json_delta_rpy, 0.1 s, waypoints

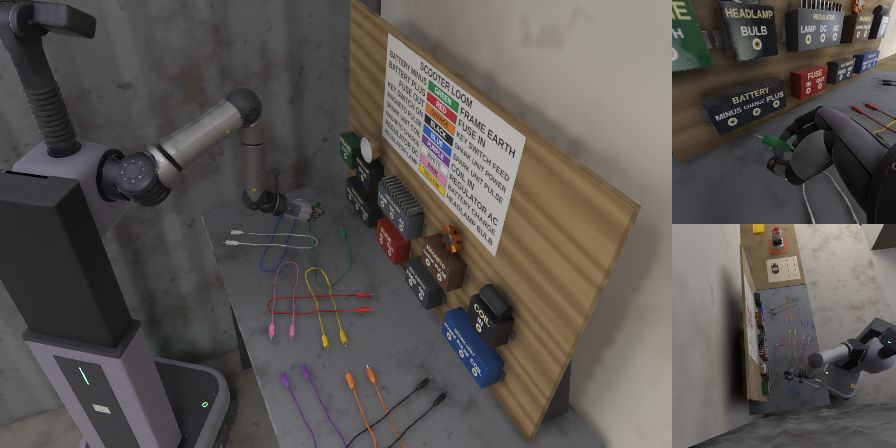R 394 -472 85, 73 -35 -58, -41 -91 4, 3, tips 14 26 90, 15 47 92, 5 37 56, -8 35 49. Base. Camera -785 -793 1062, 74 17 -65, 22 -98 0

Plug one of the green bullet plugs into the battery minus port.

{"arm": {"position": {"x": 20.0, "y": 3.3, "z": -2.1}, "rotation": {"roll": 5.8, "pitch": 9.3, "yaw": -17.4}, "grip": 0.00, "thumb": {"thumb_x": 0.5, "thumb_y": 3.7, "thumb_z": -1.3}, "index": {"index_x": 0.5, "index_y": -3.4, "index_z": -1.4}, "middle": {"middle_x": 0.0, "middle_y": 0.8, "middle_z": -0.6}, "ring": {"ring_x": 0.0, "ring_y": -0.7, "ring_z": 0.5}}, "base": {"forward": 0.2, "left": 0.0, "turn_left": 0.0}}
